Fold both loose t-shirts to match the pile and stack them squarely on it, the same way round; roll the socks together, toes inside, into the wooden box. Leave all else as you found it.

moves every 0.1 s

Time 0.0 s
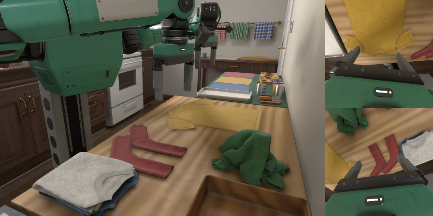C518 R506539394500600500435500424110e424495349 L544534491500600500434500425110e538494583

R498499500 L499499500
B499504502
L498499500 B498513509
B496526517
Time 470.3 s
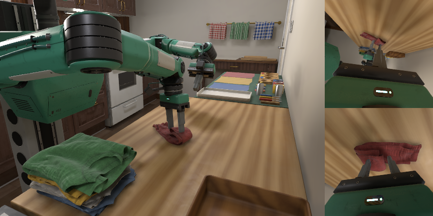C518 R509582434508599488442514581051e465504359 L532555478467564431590500457000e492515589

hold
hold
hold
R499497500498500499503 L490504493
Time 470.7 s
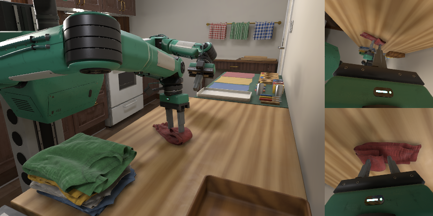C518 R509582434508599488443514581051e465504359 L532556478467564430590500457000e492515589

R499494500497500498504 L481509487
R499493499496501497500 L475512485
R499492499496501496504 L473513484
R499493499495500496500 L472515482
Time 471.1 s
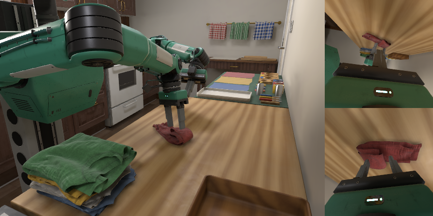C518 R509580434512598483444521580059e465501361 L523561472467564431590500457000e492516589

R500495499495501497508 L471516481
R501496498498502499500 L471516481
R502498497503502501512 L472515482
R504500495507502504500 L474516482e510497491
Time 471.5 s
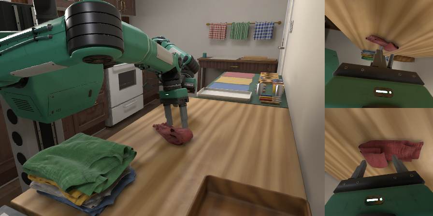C518 R510578433513597481446523581079e465499362 L510568464467564431590500457000e494517587

R505500493509503506512 L476516482
R505500493510504506500 L479515484
R504501495510504506500 L482514486
R503503497509502505500 L487514488
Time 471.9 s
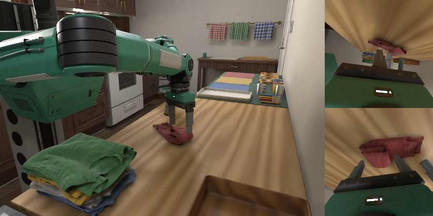C518 R513579430502600496449504586091e463505355 L501577456467564431590500457000e499516583

R502504499507501504500 L489513489
R501506499505501503500 L492511491
R500508499505502503500 L494510493
R500508499505502503500 L495508493
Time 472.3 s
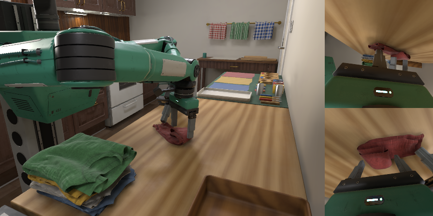C518 R514582430497600505451494587091e463510352 L498582452467564431590500457000e503517578

R499508500505501502500 L496508494
R499508501504501501500 L497506496
R499507501503501501500 L497504498
R500503500502500501500 L498502499
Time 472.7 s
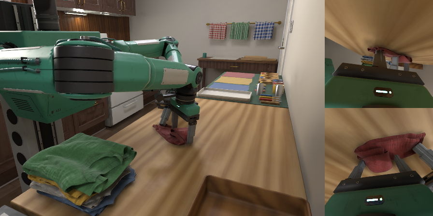C518 R514586431494599510453488587091e462515351 L497585451467564430590500457000e505518576

hold
hold
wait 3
R499500498500499500493
R499500496501498500483
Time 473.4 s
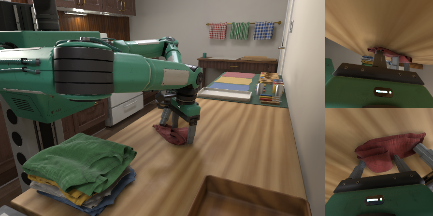C518 R514586431494599511452488587089e462515350 L497584451467564430590500457000e505518576

R500499495502498501500
R501499495502498501490
R501499495502498501500
R501499495502498502490
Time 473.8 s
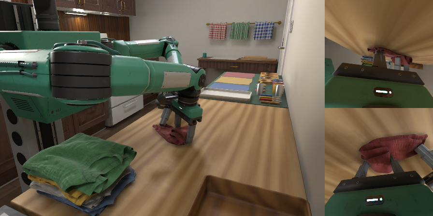C518 R515586428492599514449484585064e461517349 L497584451467564430590500457000e505518576

R501499495503498502500
R501499495504498502490
R501499495504498502500
R501500495505499503492
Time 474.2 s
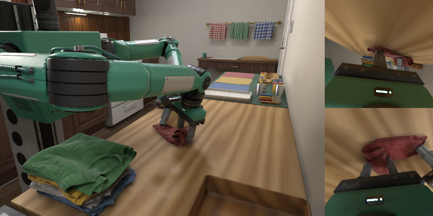C518 R516586426488598518447478582044e460519347 L497584451467564430590500457000e505518576

R501500496506499504500
R501499496506498504494
R502500495506498504500
R501500496507498504497
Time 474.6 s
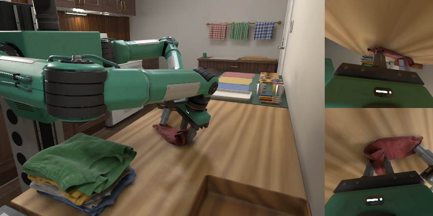C518 R517586425481594527447467578029e459523346 L497584451467564430590500457000e505518576

R501501497506498503500
R500501498504498503500
R500502498
hold
